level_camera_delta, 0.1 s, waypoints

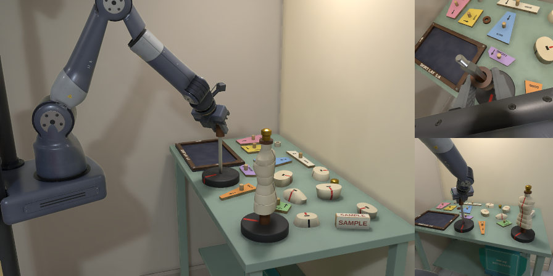R 33 448 1456, 34 74 58, 86 0 -50, 29. Base. Camera 638, -1 31 95, 100 2 0

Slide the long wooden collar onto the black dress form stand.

R499620500499500500471
